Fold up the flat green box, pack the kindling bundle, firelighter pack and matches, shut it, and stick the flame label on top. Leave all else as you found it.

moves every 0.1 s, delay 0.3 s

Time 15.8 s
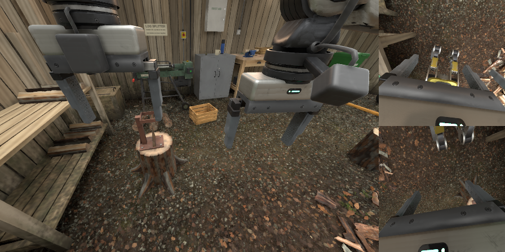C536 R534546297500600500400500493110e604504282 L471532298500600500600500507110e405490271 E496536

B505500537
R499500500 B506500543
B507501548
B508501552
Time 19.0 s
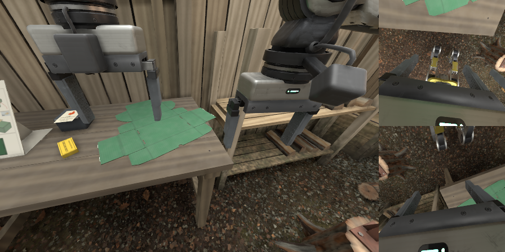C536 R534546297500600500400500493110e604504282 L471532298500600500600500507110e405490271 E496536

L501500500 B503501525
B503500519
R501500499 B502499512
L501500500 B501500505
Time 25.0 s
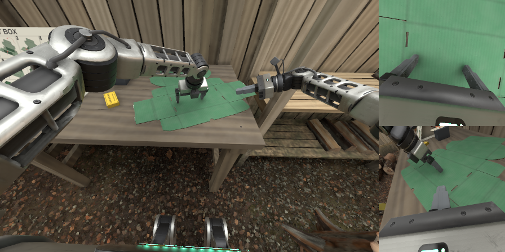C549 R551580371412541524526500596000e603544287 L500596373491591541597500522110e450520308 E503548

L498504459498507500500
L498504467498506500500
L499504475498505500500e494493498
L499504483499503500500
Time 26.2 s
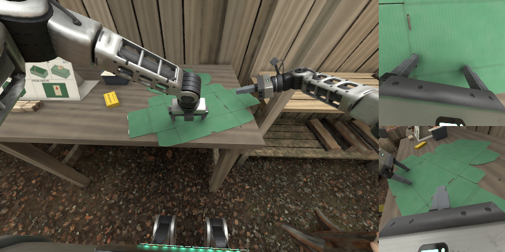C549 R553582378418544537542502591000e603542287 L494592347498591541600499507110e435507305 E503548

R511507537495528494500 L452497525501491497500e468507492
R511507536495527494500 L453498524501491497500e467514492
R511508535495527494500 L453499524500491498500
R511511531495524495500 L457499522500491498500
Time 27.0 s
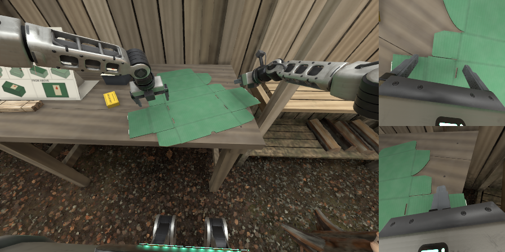C549 R561588407469562572592501538000e584533300 L456589366494591541595492532110e409513298 E503548

R500511499 L500511500
R501506496 L501506495e498505500
R503501492499499500500 L503501492e495504498
R506502485498497499500 L503500492500502500500e494503497
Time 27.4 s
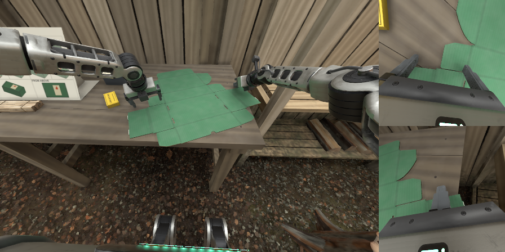C549 R562595409476562574595500531000e581537300 L451595368494591541594491534110e409516298 E503548

R508502478497495499500 L503500493500503500500
R509502472495494499500 L504500492500505500500
R509503468495493498500 L504500492500506500500
R509504463495492497500 L503500490500506500500
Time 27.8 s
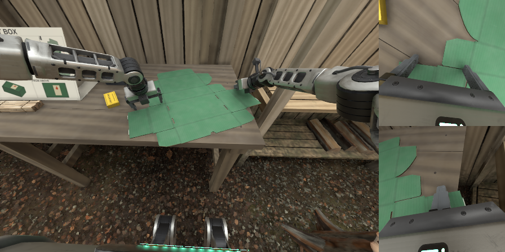C549 R564595404474563573594500534000e589532298 L452595365494591541594491532110e407518297 E503548

R509504460494491497500 L503500489500507500500
R508504459494491498500 L503501489500507500500
R507504459494491497500 L503501490500507500500
R507504458494491497500e525495476 L503500489499507500500
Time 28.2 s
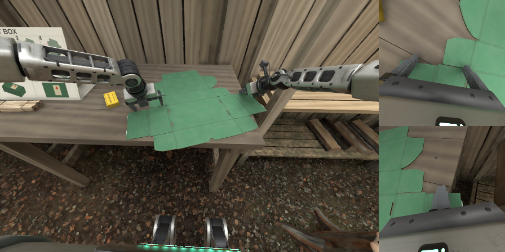C549 R568595390469568566590499544000e601525290 L454595361498591542597491524110e404517295 E503548

R505504458494491497500e525502475 L502500489499507500500
R504504458494490497500e523503474 L502500489500507500500
R503504459494490497500e521506474 L502500489500507500500
R502504460495491496500e519506474 L501500490500507500500
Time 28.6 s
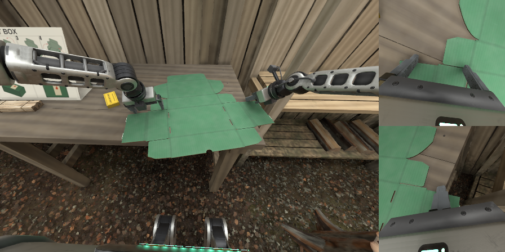C549 R571595373464574556584499555000e612522279 L455595356502591541599492513110e401517293 E503548

R502504463495492496500e516506476 L501500491500506500500
R501504468496493497500e512505480 L500500492500505500500
R500504474496495498500e509504484 L501501493500504500500
R499503480497496498500e506504489 L500501495500503500500
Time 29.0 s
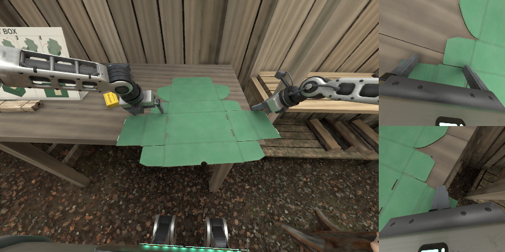C549 R572596356461579546575499566000e620524268 L456595352507591541600492502110e398517290 E503548

R499503485497497498500 L500500497
R499503491498498499500 L500500498499501500500
hold
R500503498
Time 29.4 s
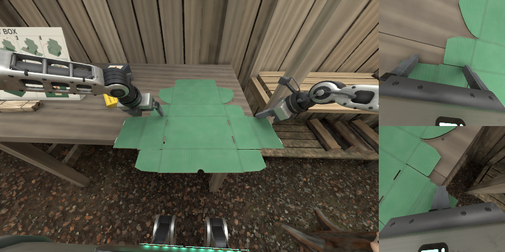C549 R572596346460582541571499570000e623525263 L456595349509591541600492496110e396517289 E503548

hold
hold
R499487502500498501500 L513489489
R497474507501496503500 L526479478501499501500
R493477518504492508500 L537484469501499502500e518485511
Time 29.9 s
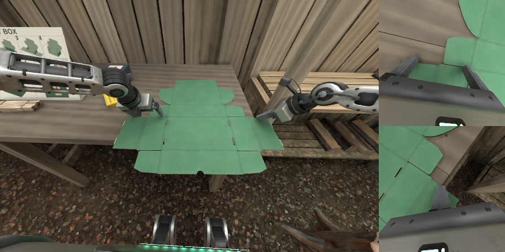C549 R572596345460582540570499571000e623525262 L456595348509591540600492496110e396517289 E503548

R488491528506487512500 L543496463500499503500e530487519
R486498533508484515500 L545501462499499503500e537491522
R486499533509484515500 L545501461500499503500e541493522
R486498533510485515500 L544501461500499503500e547495521
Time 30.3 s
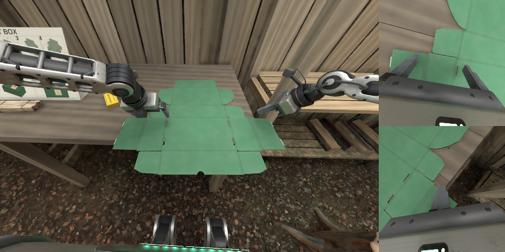C548 R570588351449577539563502578000e622527266 L469589338507591541600494497110e404511294 E503548

R486498533510485515500 L542501463500499502500e550498518
R488498533510490515500 L534504470e543501513
R489498530510496514500 L524507478499500501500
R494499518506500508500 L512510486
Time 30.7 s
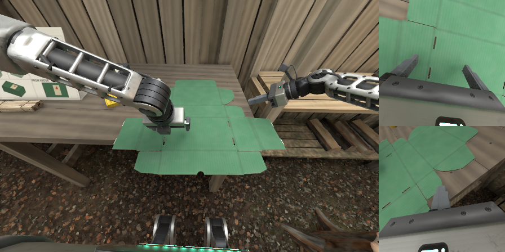C549 R563587365425558532542504591000e611539280 L488589321502591541600499498110e425509303 E503548

L504512493500500500500
R501499501 L500515497
R498500501501500501500 L499516499
R481503502503497506500 L500510500
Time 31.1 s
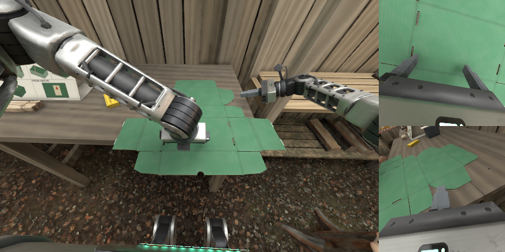C549 R559587375415541532535500594000e601546288 L497594312500591541600500499110e435512306 E503548

R464505503505494510500
R459504502506493508500
R465501501507494504500 L499500502
R479499502505497502500 L499493508
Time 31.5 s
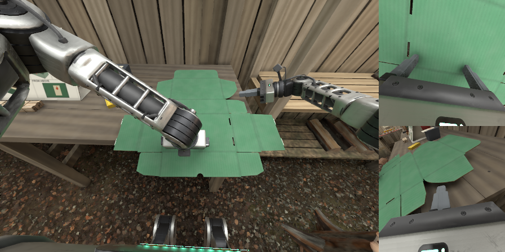C548 R553588375411535530532499595000e596550290 L497598311501591541600499499110e435515307 E503548

L500486518
R500499503500502501500 L501484528
R501498503500502502500 L501486535e493493497
L500495537e496496498
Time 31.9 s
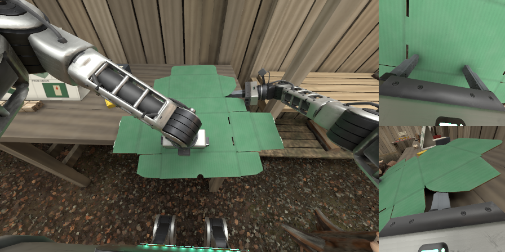C549 R541588376407526526526493596000e591553292 L497595315501591541600500499110e433513306 E503548

R500499502500502501500 L500505533
R501498503 L500514520
R501496501500500502500 L500519507501500500500
R499482492500496508500 L500515501505500500500
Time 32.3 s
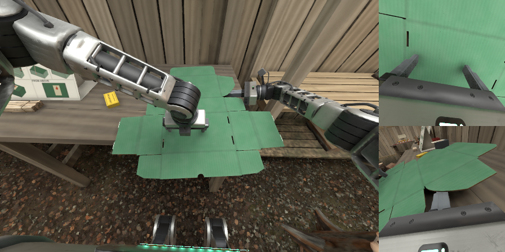C549 R541587377407525528528494596000e592553292 L497592329501591541600500499110e432512306 E503548

R500467484500491514500 L500511500509500500500
R499464477499486513500 L500509499510501500500
R497468472499483510500 L500508498510501500500
R496473468499481508500 L500507498510501500500
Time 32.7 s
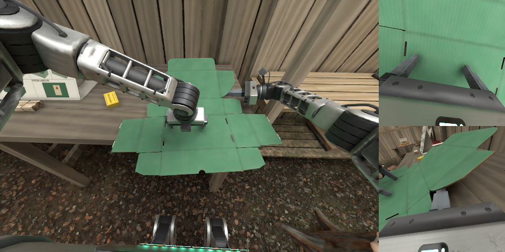C548 R541582375405517525525496597000e592553292 L498595333500589546600500499110e433514307 E503548

R495478465499481506500 L500507498510501500500
R494484467500487502500e519492490 L500508497509501500500e509505503
R495488468500495499500 L500509497507502501500e510505502
R495492466500499498500 L500510497504502501500e508506502
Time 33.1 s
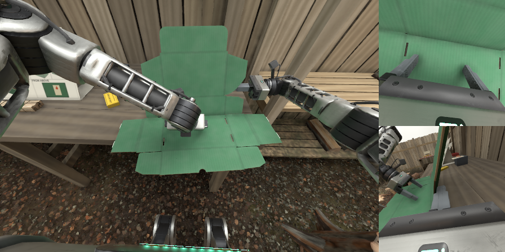C548 R541569360400503497497500600000e594551291 L497595333500577563600499500110e436515307 E503548

R498499463500501497500 L500507499502501500500
R499504461500502497500
R501509460499502496500
R501509468499502497500
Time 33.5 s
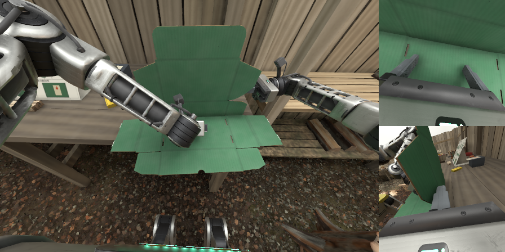C548 R539566346400506495495499600000e610548279 L498596332501571570600500499110e439517308 E503548

R501505484
hold
hold
hold
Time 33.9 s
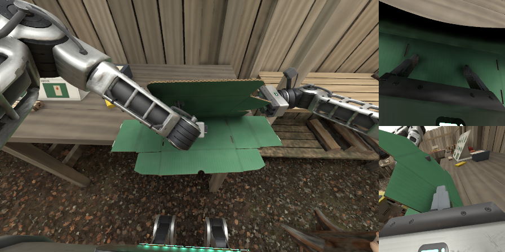C548 R540569333401510499499500600000e619547268 L498596332501571571600500498110e439517308 E503548

R497496521500495501500
R495491543500492503500
R494494550 L499508500494499500500
R496501547 L499509500489499500500
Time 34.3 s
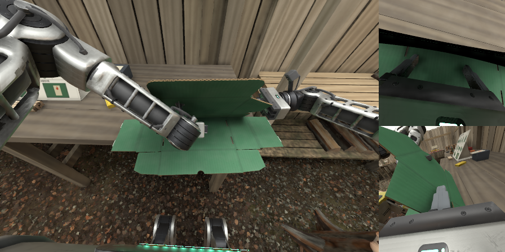C548 R540568336401509496496500600000e616548272 L498596333501571571600500498110e439517308 E503548

R499507548500505500500 L499509501486499501500
R501516551500514498500 L499509501484499501500
R509526548501520494500 L499510501484500500500
R524534540500523490500 L498509501484500500500
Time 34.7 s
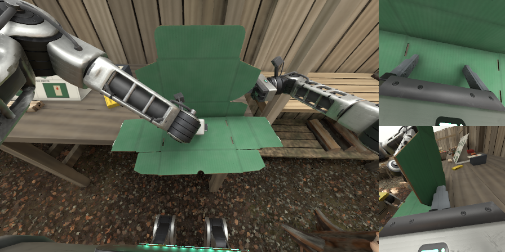C548 R538567357400507494494500600000e598550290 L498596332501579562600500498110e436515307 E503548

R529531529499519490500e508500495 L498509500484500501500e497501500
R517517514499510494500 L499509500485500501500
R504504505 L499508500488500500500
hold
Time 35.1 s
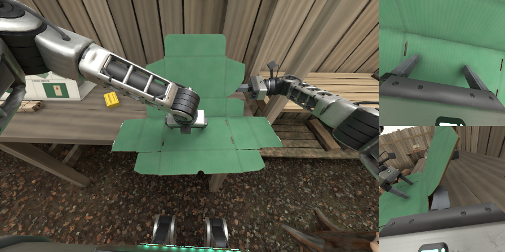C548 R546579374405519523524498597000e595551291 L498596333501591541600500498110e433514307 E503548

L499508500498500500500
hold
hold
hold
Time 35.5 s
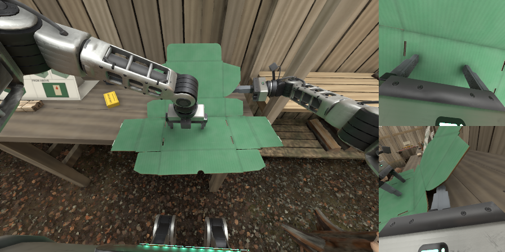C548 R547580375406521526526498597000e595551291 L498596333501595531600500498110e432515307 E503548

R500501501
R500502502
hold
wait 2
R503511491497503494500
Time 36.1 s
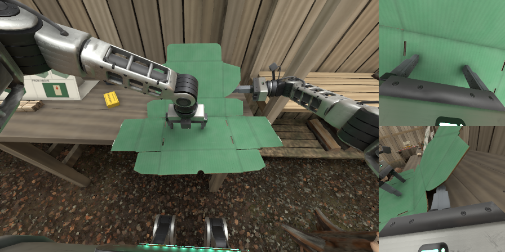C548 R547580375406521526526498597000e595551291 L498596333501595531600500498110e432515307 E503548

R506521481495506487500
R510525474494507484500
R510528471492507483500
R508521469493506485500
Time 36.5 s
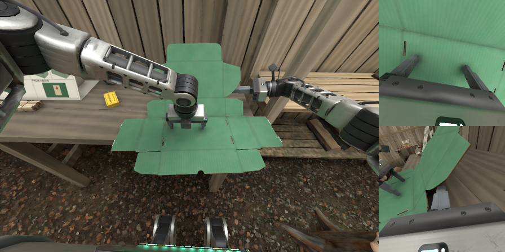C548 R548583372408527528529499596000e603549285 L498596333501595531600500498110e432515307 E503548

R503503470
R499488473499501498500
R494484473
R488485475
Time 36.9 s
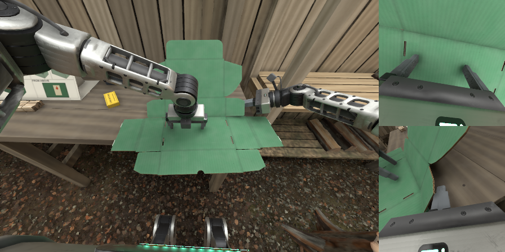C548 R552591358420550534538499592000e616542274 L498596333501595531600500498110e432515307 E503548

R481488479e507489490
R475492483e502491498
R471497489e499494503
R469502495e494498511
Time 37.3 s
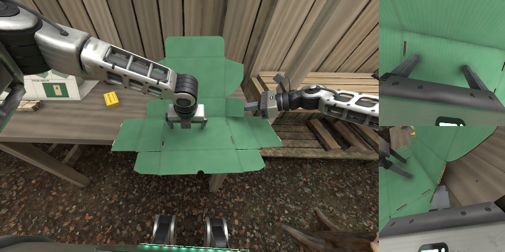C548 R549586348421550534539500592000e621537266 L498596333501595531600500498110e432515307 E503548

R469507501e490501517
R471512507e487504520
R475517512e484509522
R482517511e486508518
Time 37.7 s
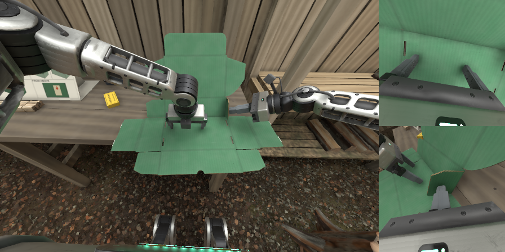C548 R536585344420550534539500592000e619536270 L498596333501595531600500498110e432515307 E503548

R492509506e494505507
R506496499e504499495
R524482489e517491478
R538478482e523488467
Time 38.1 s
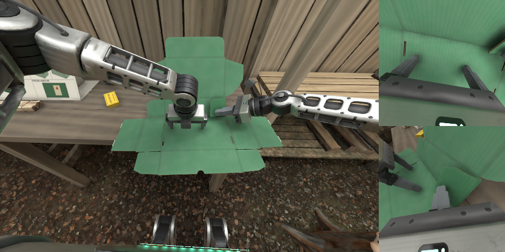C548 R526591347420550533538500592000e614539277 L498596333501595531600500498110e432515307 E503548

R544484481e522492463
R545494479e519496462 L497505499497499500500
R542504473 L495499499492497500500
R536509463500496503510 L494495494486496500500
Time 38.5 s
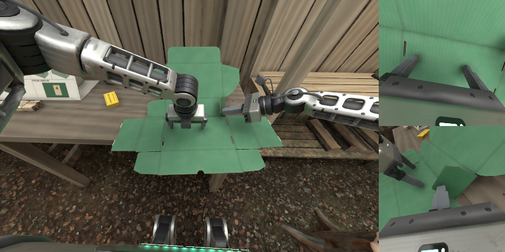C548 R538584342420550534539500592000e623535264 L498596333501595531600500498110e432515307 E503548

R529507453502491509500 L497494487481498500500
R525504448504487513508 L500498483478499500500
R523503446504485514500 L501502483477500500500
R520506446504486515528 L500506486478500499500
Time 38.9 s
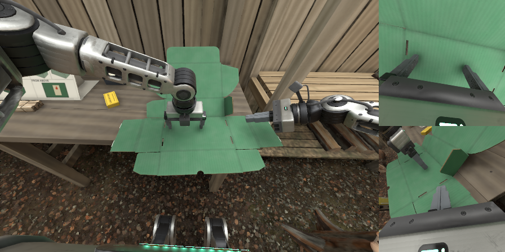C549 R556585327417547530535501594010e629536245 L496595331500599516600500502110e430516306 E503548

R514510445503488518500 L500510493481500499500
R508516446503490520531 L501510499487500500500
R505522448502491521500 L501508500494500500500
R501528454502493523529
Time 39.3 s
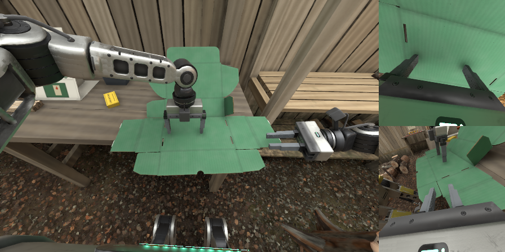C549 R566588300403522513513500599046e631535235 L496596324501598479600500502110e432524308 E503548

R497537464502496526500e490539534
R486534476501498523500 Le501500500
R468518489
R452505496500499502500
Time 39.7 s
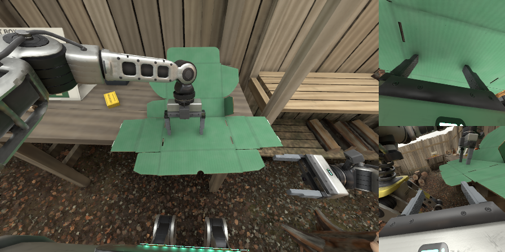C548 R567600280401486504504500600104e628545243 L496596325501596474600500502110e433526309 E503548

R443500500500499500500
R439499500
R438497500e490514515
R439494499
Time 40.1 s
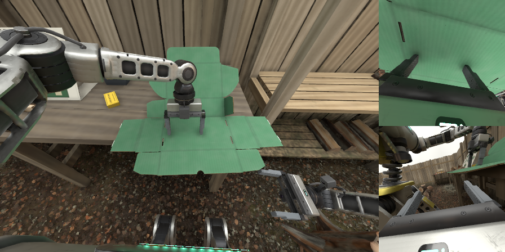C548 R552604277403476503503500600104e624555249 L496596325501596474600500502110e434525308 E503548

R440489499e489519506
R444483500500501499500e491521496
R452476502500502498500e493518492
R462472506500503496500e497511492
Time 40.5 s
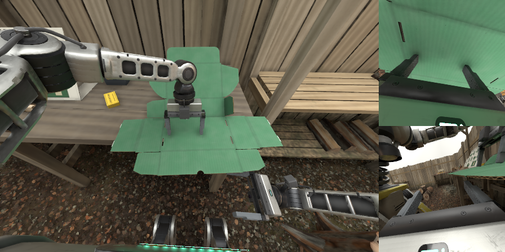C548 R524602276403475502503500600104e619563254 L496596325501596474600500502110e434525308 E503548

R474469512500503494500e501501495
R483469518500503492500
R491473524500502490500
R496479530500501489500
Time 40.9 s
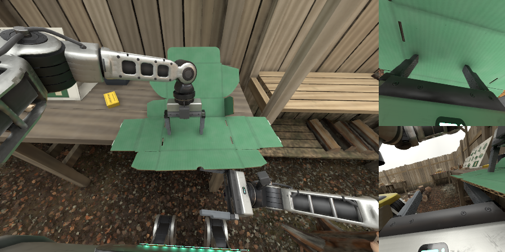C548 R504591278402481507507501600103e618568251 L496596325501597474600500502110e433525308 E503548

R498486534500500487500
R499493533500499484500
R500500531499499481500
R501506529499499481500
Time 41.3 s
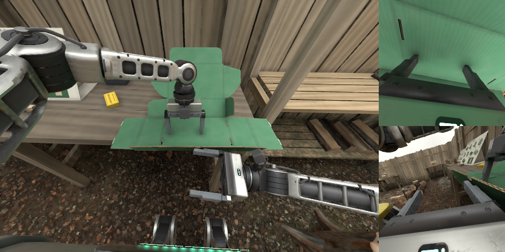C548 R502582287401496510510501599103e619559258 L496597325501597474600500502110e434525308 E503548

R501510527500499482500
R502511523500499486500
R502508516500500492500
R502505510500501496500
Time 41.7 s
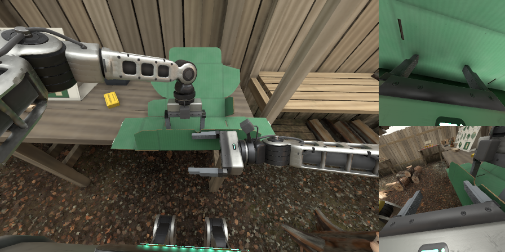C548 R501583300404525507507500600103e617542273 L496597325501597475600500503110e434525308 E503548

hold
R502503507
hold
hold
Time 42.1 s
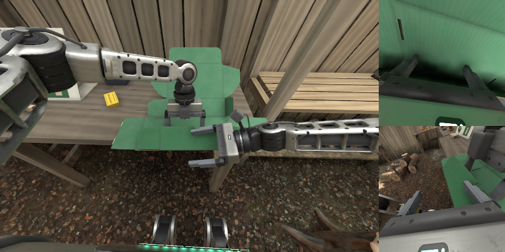C548 R501585303406532505506501600102e614537277 L496597325501597475600500503110e434525308 E503548

R504496498501503506500
R508490489501505512500
R518492483501505516500
R527495480502503518500
R535499477502502518500
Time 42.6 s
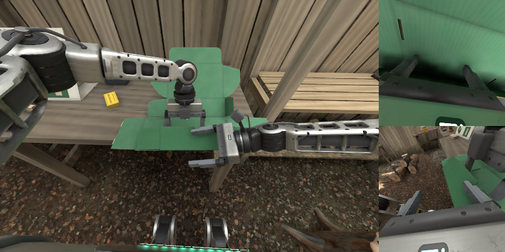C548 R502583300403523508509500600103e618544270 L497597325501597474600500503110e434525308 E503548

R545504472502501516500
R554507474502501512466
R558508488501500508500
R554509503500500502460
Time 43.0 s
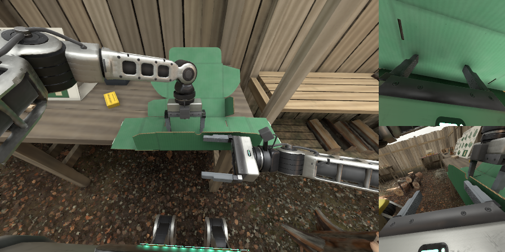C548 R514581291401500511511500599104e626551248 L497597325501597474600500503110e434525308 E503548

R542510515498503489460
R530511521496505477460
R526511522495505473471
R526510521495505473500
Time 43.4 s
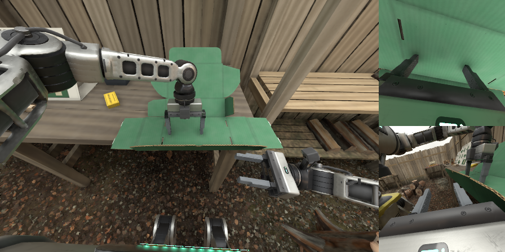C548 R539586289401498514514500599029e630542237 L496597325501597474600500503110e434525308 E503548

R522507516494505473500
R516504515495505476500
R509499522497503487500
R502496529
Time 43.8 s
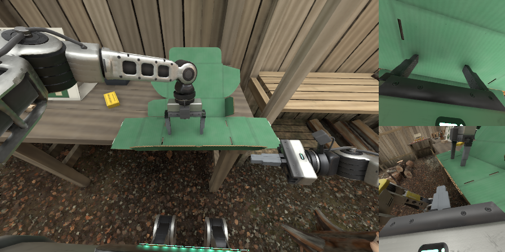C548 R549589297408534519520500598000e631533232 L496597325501597474600500503110e434525308 E503548

R495495531
R490496530
R483497527e496511526
R477498522500500500500e494509528
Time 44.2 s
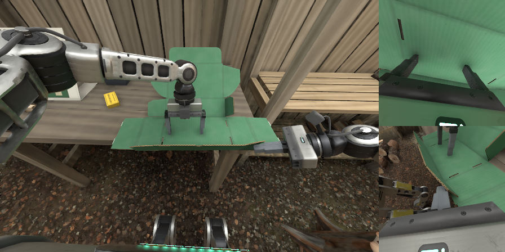C548 R551588307416550520523500597000e630537238 L496597325501597474600500503110e434525308 E503548

R473500514500497500500
R470504507500493500500
R469506499500489500500
R470508491500488500500
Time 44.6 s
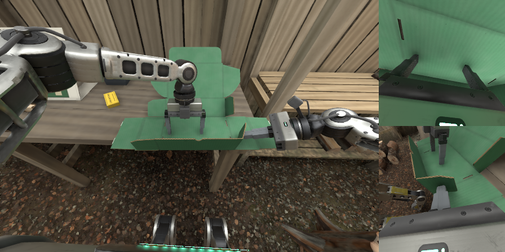C548 R543586317416550519522500597000e627541250 L496596325501597474600500503110e434524308 E503548

R474511484500491500500
R480511482500494500500
R490507490
R501500501500501500500
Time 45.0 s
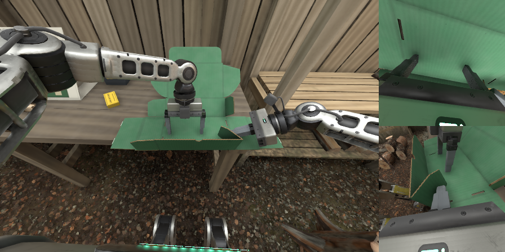C548 R530589315414550506507500600000e623546259 L496596325501597474600500503110e434524308 E503548

R517491515500506500500
R532485525500511500500
R541485523500513500500
R545489518500512500500
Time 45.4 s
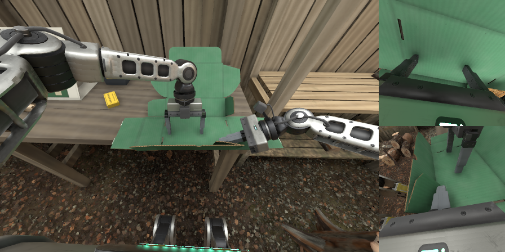C548 R529590314414550506507500600000e624546258 L497596325501597474600500503110e434524308 E503548

R545494518500507500500
R538498518500503500500
R521500511
hold
